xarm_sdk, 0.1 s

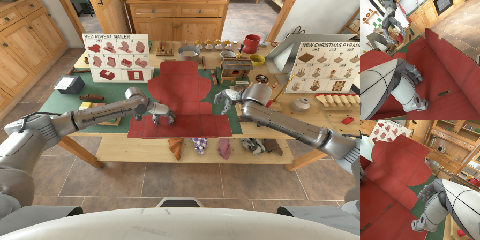R 615 -212 860, 2 23 -97, 97 22 7, 60, tips 12 13 134, 24 89 136, 6 89 135, -12 89 131. L 570 88 778, 1 0 -100, -16 99 0, 51, tips 13 -15 134, 24 -82 135, 6 -82 135, -11 -84 131. Base. Head 0 54. Camera 124 -1 1429, 58 0 -81, 0 -100 0
right.set_servo_cartesian([615.2, -212.4, 859.9, 176.1, -12.5, 103.5])
right.set_gripper_position(490)
right.move_thumb(12.4, 13.1, 134.1)
right.move_index(24.4, 89.0, 135.8)
right.move_middle(6.4, 89.0, 135.2)
right.move_ring(-11.7, 89.2, 131.4)
left.set_servo_cartesian([570.0, 88.3, 778.1, -179.9, 0.4, -171.0])
left.set_gripper_position(417)
left.move_thumb(12.8, -15.4, 133.9)
left.move_index(24.3, -82.4, 134.8)
left.move_middle(6.3, -82.4, 134.7)
left.move_ring(-11.2, -84.3, 131.4)
base.move(0.0, 0.0, 0.0)
head.move(0.0, 54.4)

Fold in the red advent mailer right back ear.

right.set_servo_cartesian([646.7, -220.2, 831.1, 175.7, -15.0, 97.1])
right.set_gripper_position(491)
right.move_thumb(12.2, 13.4, 134.1)
right.move_index(24.4, 89.1, 135.8)
right.move_middle(6.3, 88.5, 135.7)
left.set_servo_cartesian([567.5, 89.5, 763.7, -179.2, -0.2, -171.0])
left.set_gripper_position(290)
left.move_thumb(13.9, -23.6, 133.7)
left.move_index(24.6, -79.9, 134.9)
left.move_middle(6.3, -82.5, 134.8)
left.move_ring(-11.2, -84.7, 131.4)
base.move(0.1, 0.0, 0.0)
